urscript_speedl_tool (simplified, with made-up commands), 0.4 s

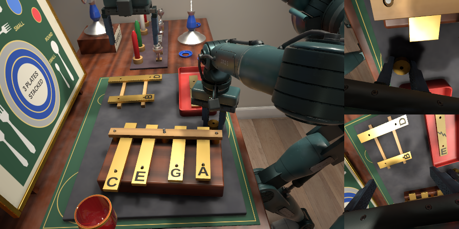R -122 284 669, -1 100 0, 100 1 -10, 110. L 84 476 522, -1 100 0, -92 -1 40, 30. Base. Camera 504, -4 64 77, 100 6 0

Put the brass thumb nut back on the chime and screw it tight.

right: speedl(in_tool([0.000, 0.000, 0.000, 0.00, 0.00, 0.00]), a=5)
right: rq_move(1)
left: speedl(in_tool([0.013, 0.006, -0.142, 0.00, 0.00, -0.11]), a=5)
left: rq_move(254)
set_base([0.000, 0.000, 0.000])
